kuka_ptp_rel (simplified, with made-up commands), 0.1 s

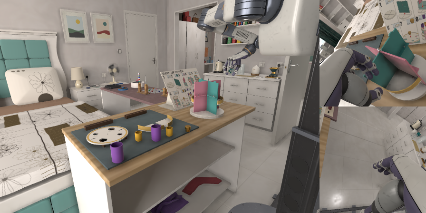R joints 108 96 -67 129 -86 92 -146, 367 -390 543, 0 0 -100, 100 0 0, 96, tips 15 -12 123, 21 106 124, 4 106 125, -13 107 122, -28 104 102. L joints 91 0 -111 102 79 -115 169, 425 28 269, 5 16 -99, -39 -90 -16, 24, tips 15 -27 124, 24 -66 125, 6 -66 125, -10 -40 66, -22 -39 59. Torso joints 857. Base. Camera -550 711 403, 93 -22 -29, -24 -97 -3

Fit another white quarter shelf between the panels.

R: PTP_REL {A1 0.08, A2 0.06, A3 0.09, A4 0.12, A5 0.09, A6 0.09, A7 0.07}
L: PTP_REL {A1 0.02, A2 0.04, A3 0.03, A4 0.18, A5 0.04, A6 -0.05, A7 0.16}
L: GRIP(23.6)
SET_base({forward 3.0, left -4.7, turn_left 2.69})
